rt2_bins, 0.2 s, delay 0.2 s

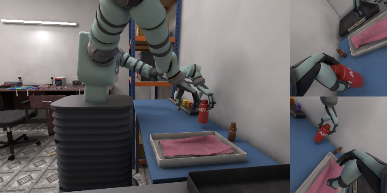R 402 -289 151, 0 0 -100, 100 1 0, 49, tips 12 9 104, 18 70 105, 4 70 105. L 550 -146 117, 0 1 -100, -55 84 1, 41, tips 13 -10 104, 18 -64 105, 3 -63 106. Base. Camera 187 -861 308, 8 98 -19, 100 -8 1

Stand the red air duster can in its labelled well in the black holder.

0 128 128 128 128 128 128 100 128 128 128 128 128 128 128 128 128 127 139 131 128 128 133 172 128 128 128 128 128 128 128 128 128 128 128 128
